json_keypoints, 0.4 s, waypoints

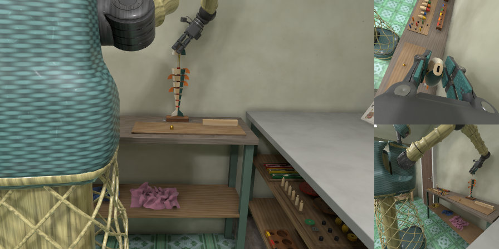R 856 -378 382, 0 63 -78, 100 -1 -1, 35. Base. Camera -826 -316 463, 96 -7 -28, -6 -100 3
{"arm": {"points": [855.2, -453.8, 475.5, 828.0, -377.8, 382.6, 883.2, -378.6, 382.2]}, "base": [0.0, 0.0, 0.000]}

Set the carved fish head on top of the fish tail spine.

{"arm": {"points": [855.9, -453.9, 422.7, 832.9, -378.8, 329.2, 878.5, -378.9, 329.0]}, "base": [-0.1, 0.0, 0.000]}
